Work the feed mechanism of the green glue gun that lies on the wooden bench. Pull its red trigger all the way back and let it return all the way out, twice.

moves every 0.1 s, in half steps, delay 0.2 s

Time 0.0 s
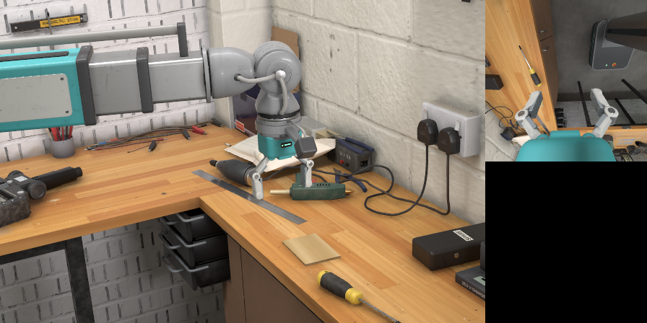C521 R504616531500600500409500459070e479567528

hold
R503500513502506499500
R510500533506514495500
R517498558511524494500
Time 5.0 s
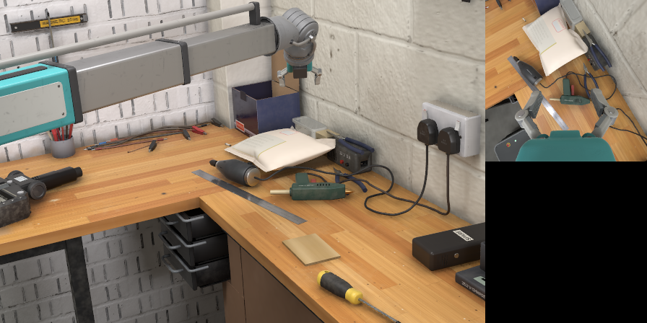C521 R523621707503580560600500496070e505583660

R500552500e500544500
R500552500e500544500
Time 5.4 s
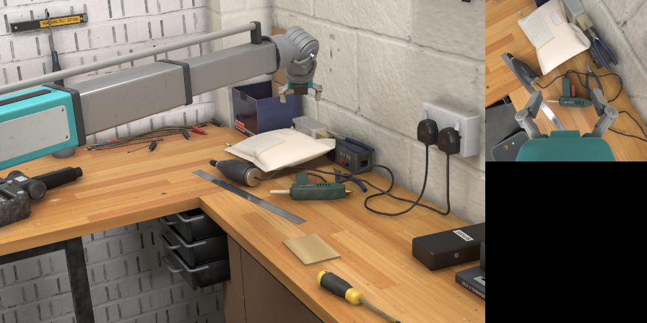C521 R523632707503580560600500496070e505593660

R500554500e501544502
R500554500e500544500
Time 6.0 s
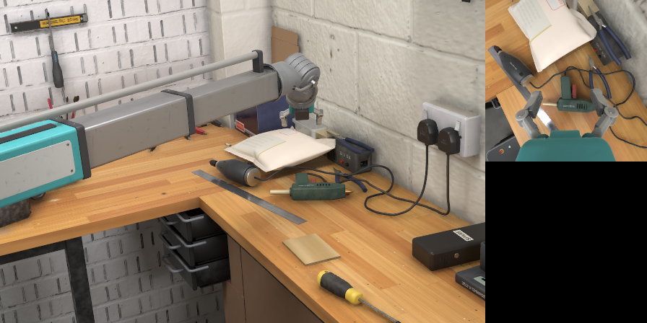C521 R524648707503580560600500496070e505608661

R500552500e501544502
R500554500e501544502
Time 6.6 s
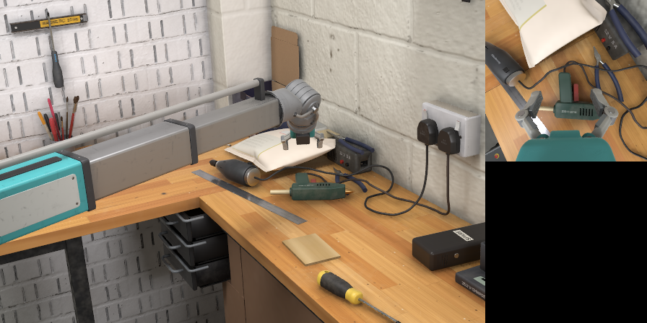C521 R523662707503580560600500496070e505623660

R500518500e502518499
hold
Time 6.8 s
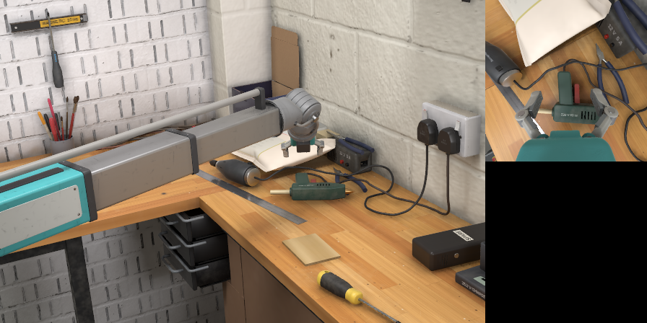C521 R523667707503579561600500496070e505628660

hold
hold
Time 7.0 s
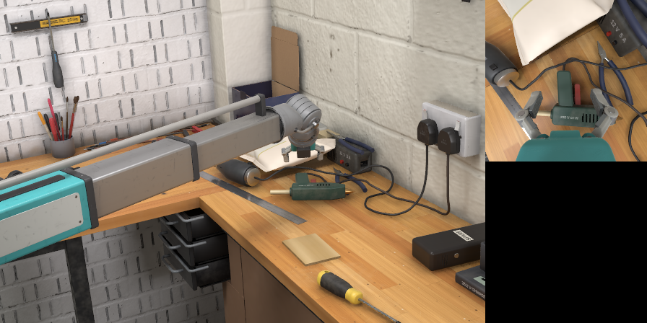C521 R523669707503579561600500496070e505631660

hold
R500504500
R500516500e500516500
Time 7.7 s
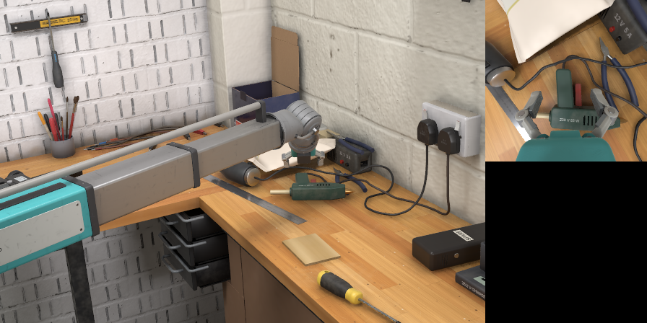C521 R523674707503579561600500496070e505634660

R500548500e501544502
R500536500e500538497
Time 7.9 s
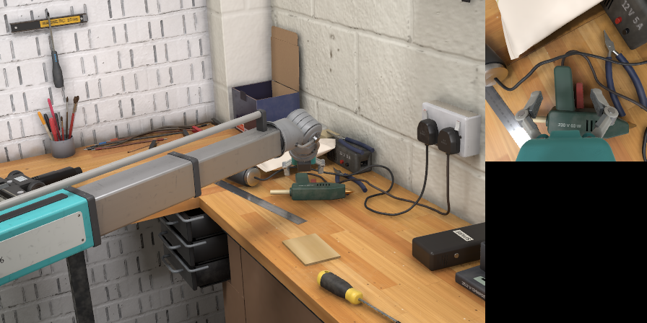C521 R523680707503580560600500496070e505639660

hold
hold
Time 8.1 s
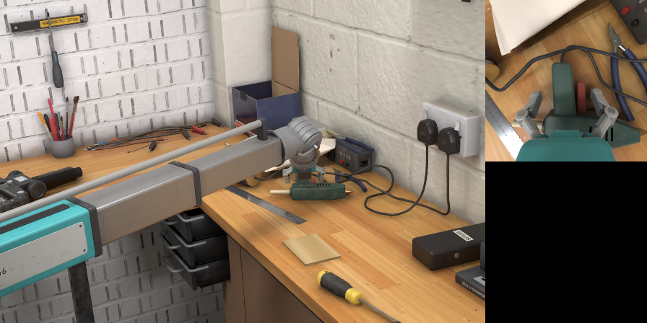C521 R523683707503580560600500496070e505644660

hold
hold
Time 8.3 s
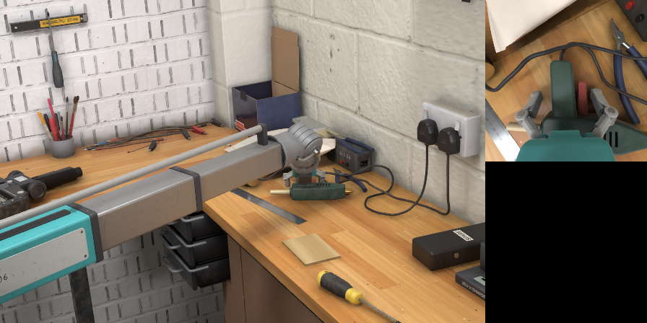C521 R524686707503579561600500496070e505647660

R500500500500500500460
R500500500500500500460
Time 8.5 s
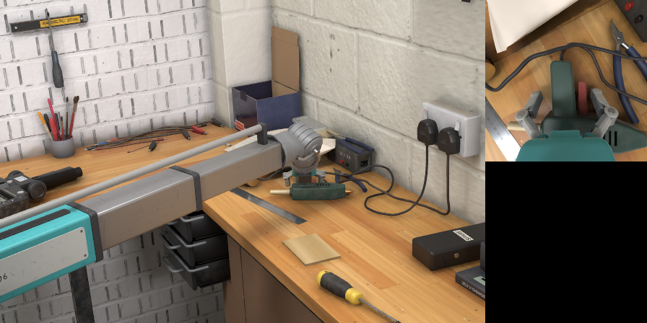C521 R524685707503579561600500496070e505647660

R500500500500500500460
R500500500500500500462
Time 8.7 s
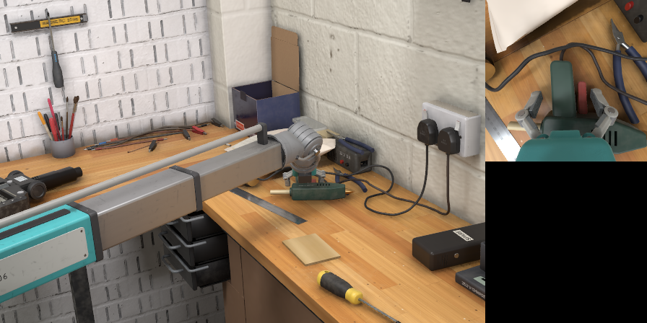C521 R523685707503579561600500496068e505647660

hold
hold
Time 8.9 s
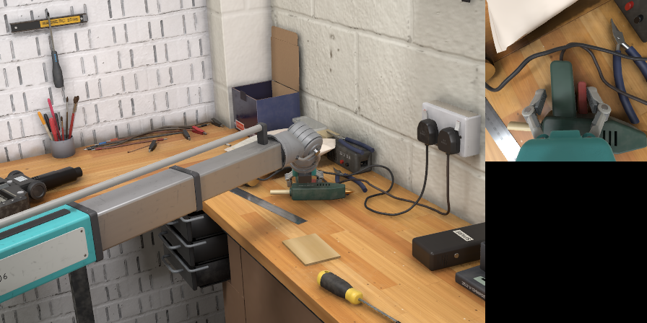C521 R524685707503579561600500496056e505647660

hold
hold
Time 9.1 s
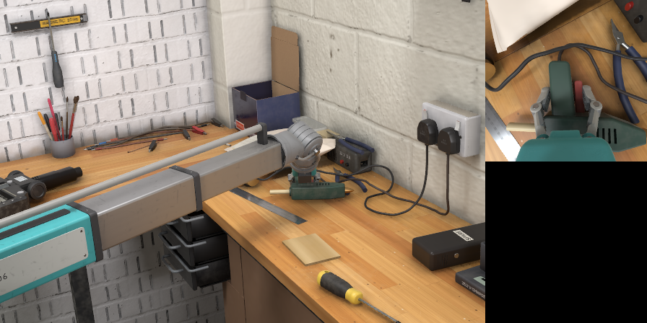C521 R523685707503579561600500496042e505647660

hold
hold
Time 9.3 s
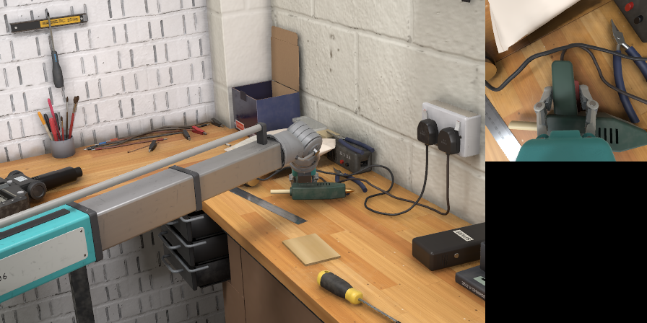C521 R523685707503579561600500496038e505647660

R501502502500500500522
hold
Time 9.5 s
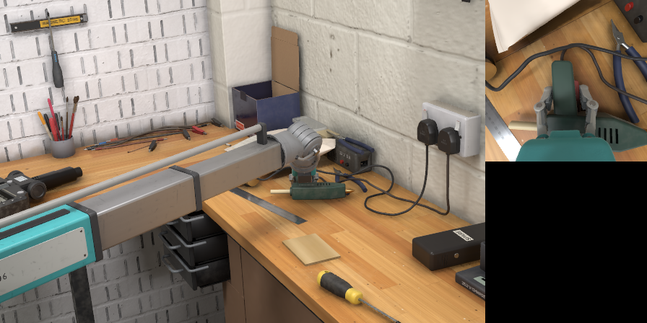C521 R523685707503579561600500496038e505647660

hold
hold
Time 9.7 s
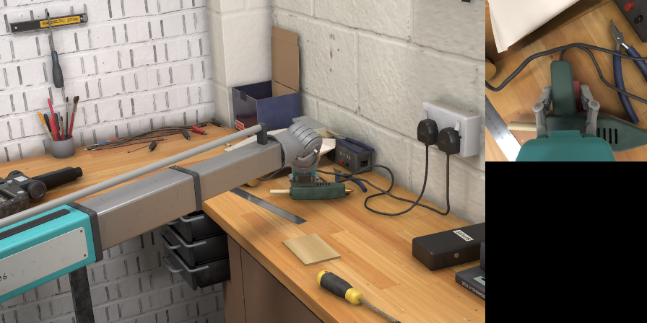C521 R523685707503579561600500496044e505647660

hold
hold
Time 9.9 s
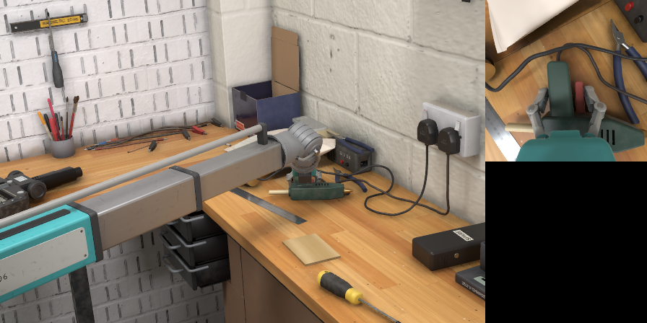C521 R523685707503579561600500496055e505647660

hold
hold
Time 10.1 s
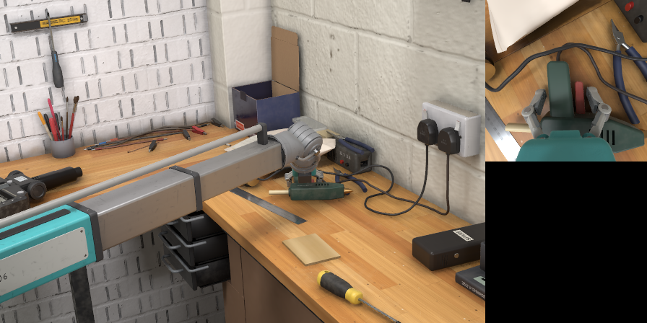C521 R523685707503579561600500496060e505647660

R500500500500500500468
hold
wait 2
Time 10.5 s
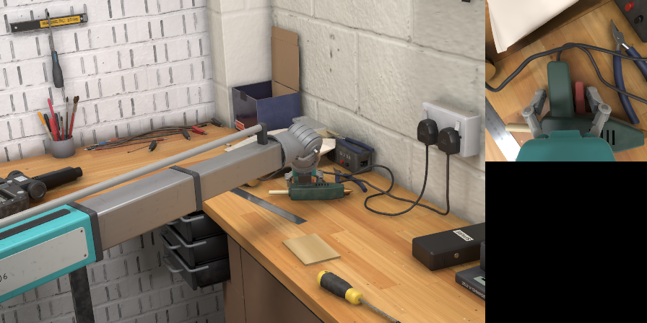C521 R523685707503579561600500496060e505647660

hold
hold
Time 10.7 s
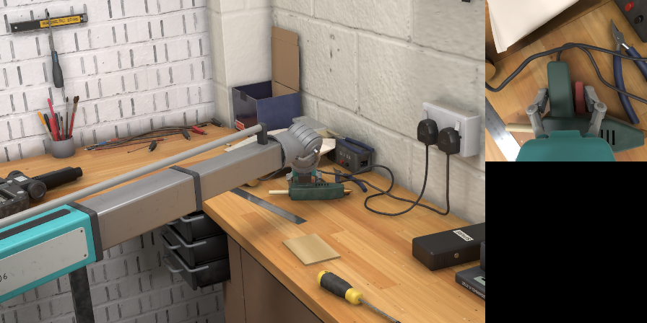C521 R523685707503579561600500496049e505647660

hold
hold
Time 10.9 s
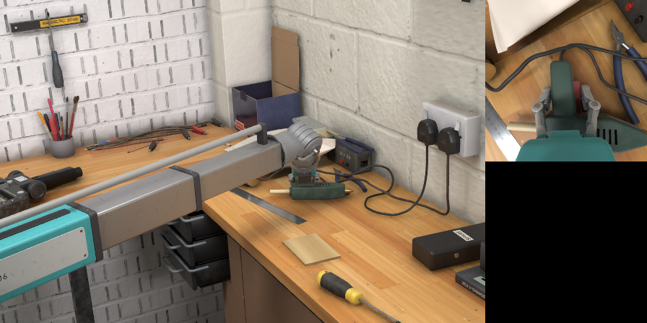C521 R523685707503579561600500496040e505647660

hold
hold
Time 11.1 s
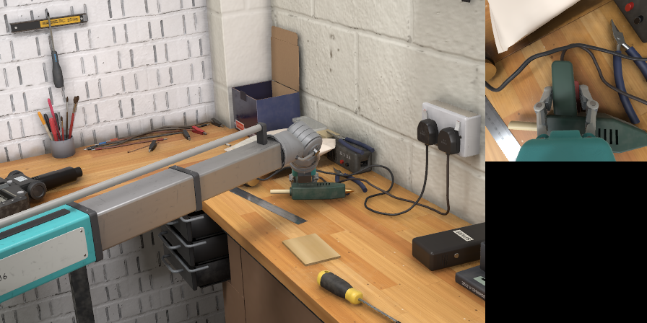C521 R523685707503579561600500496038e505647660

R502502499500500500532
hold
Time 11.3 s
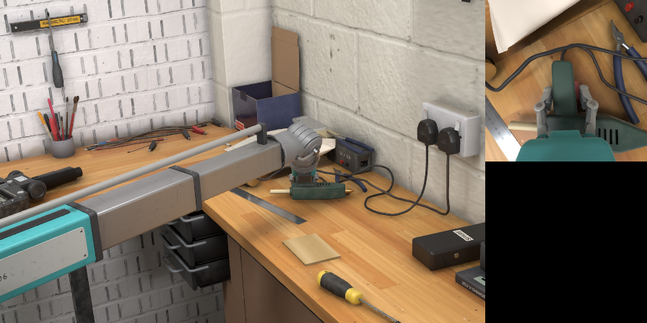C521 R523685707503579561600500496038e505647660

R500500500
hold
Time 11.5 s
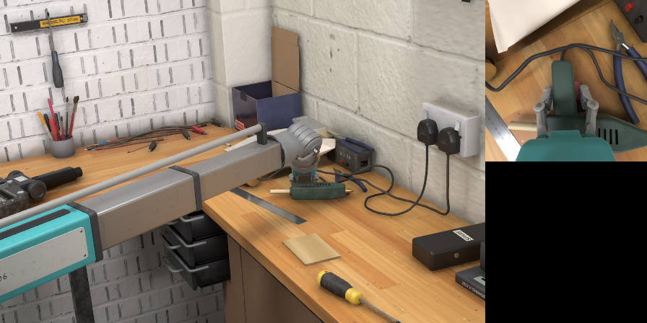C521 R523685707503579561600500496042e505647660

hold
hold
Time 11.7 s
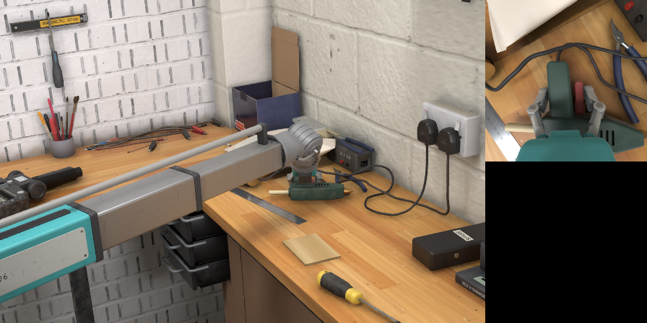C521 R523685707503579561600500496054e505647660

hold
hold
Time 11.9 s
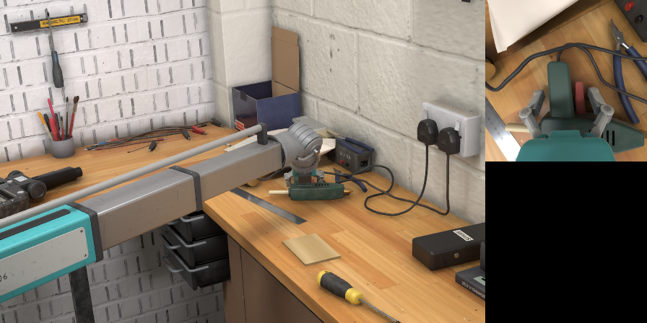C521 R523685707503579561600500496068e505647660

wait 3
R500490500e501490502
R500476500e501476502
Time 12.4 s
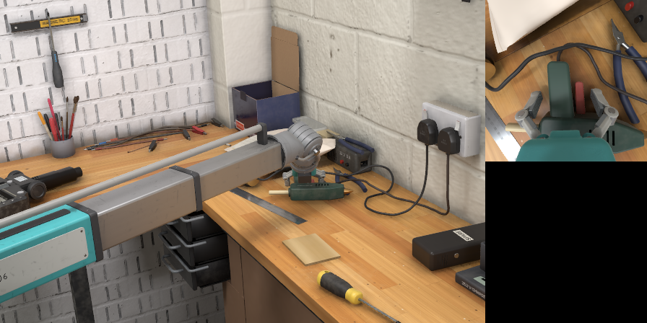C521 R523685707503579561600500496070e505647660

R500460500e500464500
R500450500e500456497
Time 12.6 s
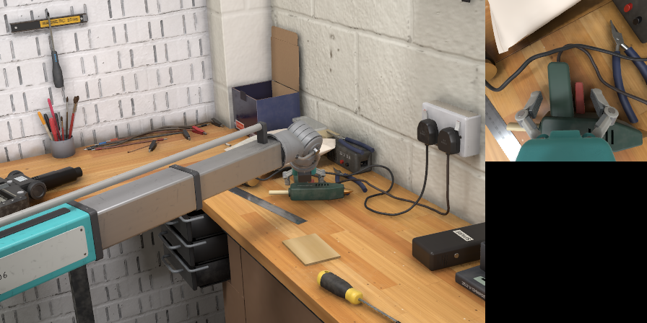C521 R523684707503579561600500496070e505646660

R500440500e501454494
R500442500e499456496
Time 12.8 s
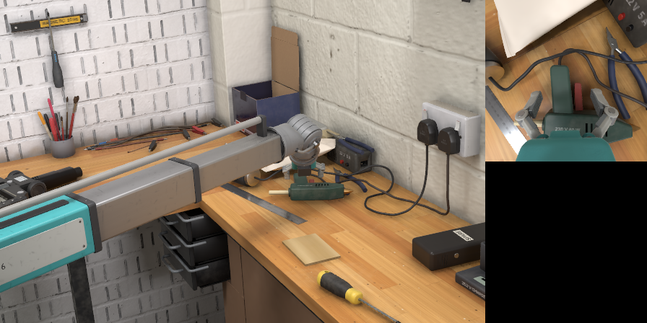C521 R523679707503579561600500496070e505642660

R500446500e500456500
R500448500e501456502
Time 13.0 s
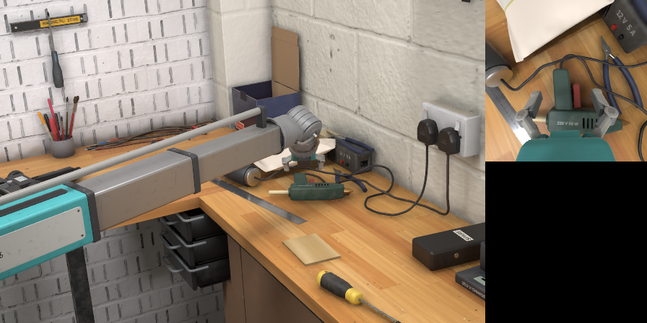C521 R523674707503578563600500496070e505637659

R500448500e500456500
R500448500e500456500
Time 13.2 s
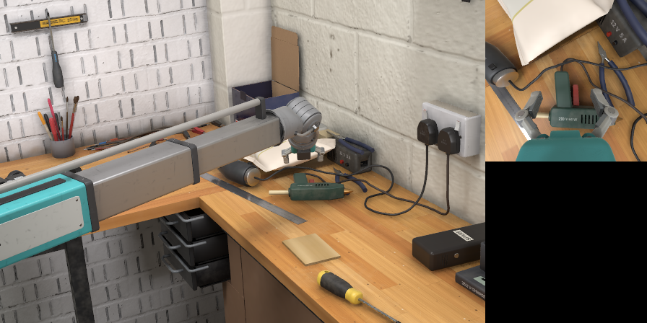C521 R523669707503578563600500496070e505632659

R500452500e500456503
R500462500e501458507
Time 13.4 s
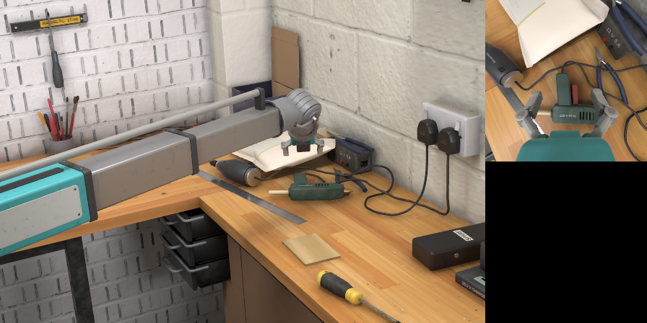C521 R523664707503578563600500496070e505627659

Re501476504
hold
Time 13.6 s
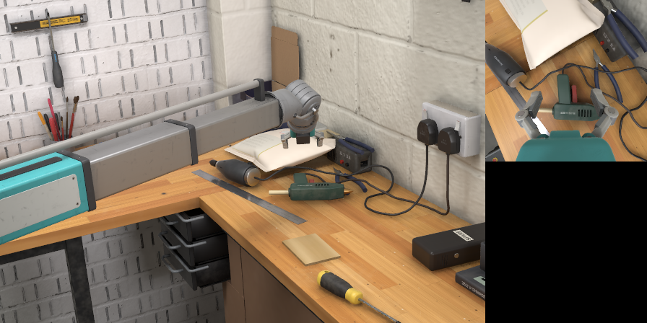C521 R523659707503579562600500496070e505622659

hold
hold
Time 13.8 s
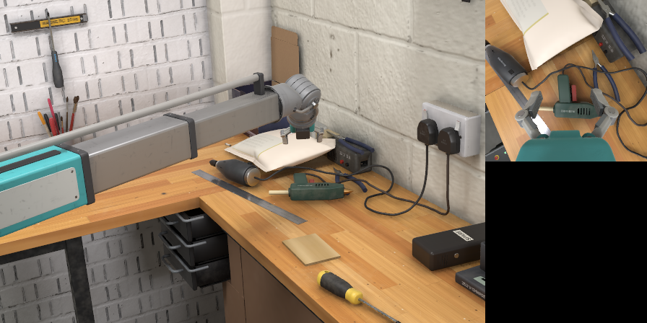C521 R523658707503579561600500496070e505619660

hold
hold
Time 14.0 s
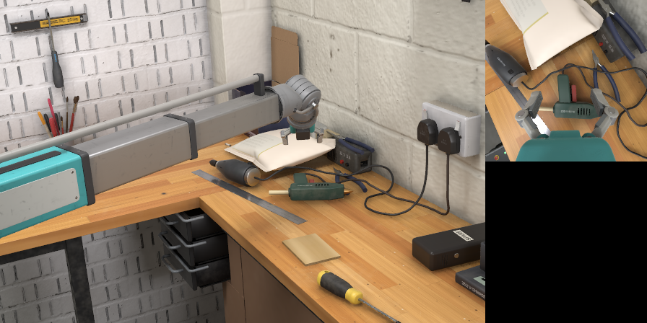C521 R523658707503579561600500496070e505619660

hold
hold
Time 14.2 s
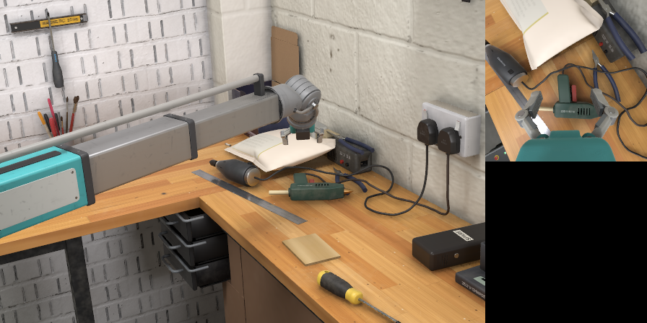C521 R523658707503579561600500496070e505619660

hold
hold
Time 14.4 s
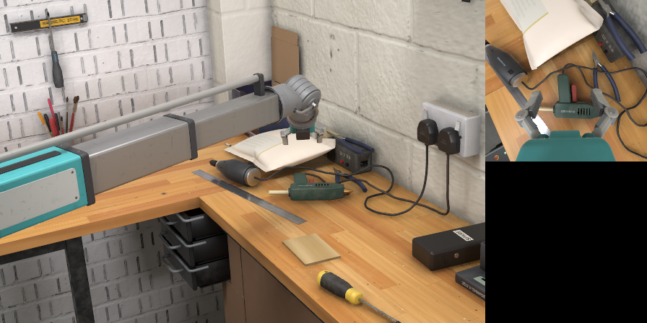C521 R523658707503579561600500496070e505619660

hold
hold
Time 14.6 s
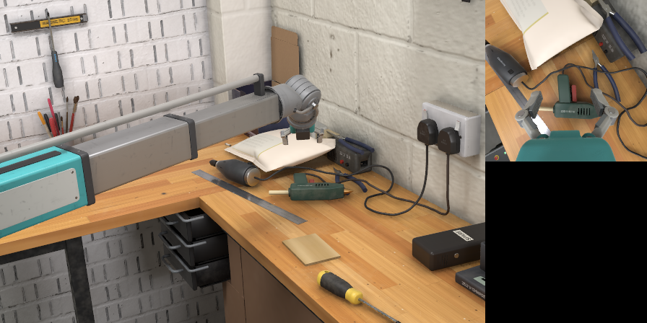C521 R523658707503579561600500496070e505619660

done
